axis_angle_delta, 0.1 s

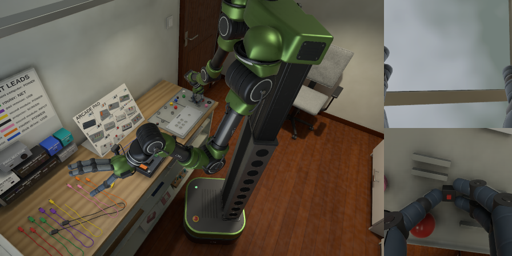R 195 -600 23, 0 0 -100, 98 -21 0, 12, tips 0 -15 146, 12 14 147, -12 14 147. L 565 486 565, 87 48 -12, -11 -6 -99, 126, tips 0 75 145, 12 -74 147, -12 -74 147. Base. Camera 277 833 1184, -3 -70 -72, -100 -3 7

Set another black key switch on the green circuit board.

right position: 0.0 0.0 0.0; gripper: 0.0; thumb: 0.0 0.5 -0.3; index: 0.0 -0.4 -0.2; middle: 0.0 -0.4 -0.2
left position: 0.0 0.0 0.0; rotation: -0.86 -0.50 -0.02 0.1
base: 0.0 0.0 0.0
